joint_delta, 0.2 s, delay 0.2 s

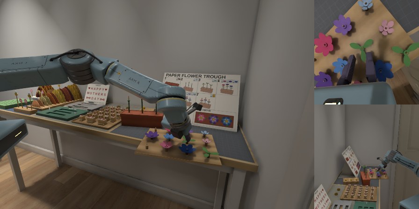R joints -4 79 -57 56 -62 -75 -66, 808 -140 826, 49 26 -83, 48 -88 1, 27. Torso joints 508. Camera 538 -556 1084, 33 91 -26, 94 -34 2

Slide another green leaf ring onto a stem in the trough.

R497513504499506513490500
